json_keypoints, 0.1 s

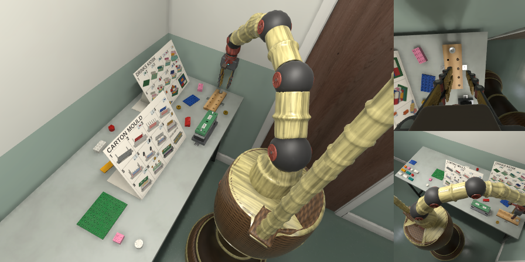R 520 -523 144, -1 0 -100, -99 -15 1, 37. Base. Camera 79 555 993, 31 -58 -75, -81 -57 11
{"arm": {"points": [521.0, -523.0, 263.8, 548.2, -518.3, 143.6, 492.2, -527.1, 144.0]}, "base": [0.0, 0.0, 0.000]}

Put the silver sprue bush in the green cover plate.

{"arm": {"points": [543.4, -559.4, 237.3, 571.4, -555.8, 117.2, 515.4, -564.6, 117.3]}, "base": [-0.1, -0.3, 0.000]}
